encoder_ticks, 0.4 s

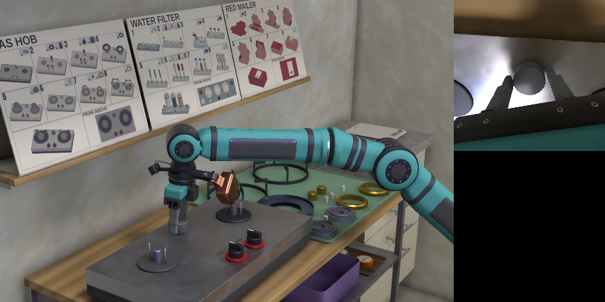R joints -38 42 44 -2 89 -156, 850 607 105, 9 2 -100, 24 -97 1, 59. Camera -75 1906 831, 49 -81 -31, -86 -51 0
1614,2524,2552,2021,3061,277,59

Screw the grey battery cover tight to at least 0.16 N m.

1621,2555,2496,2049,3134,163,58
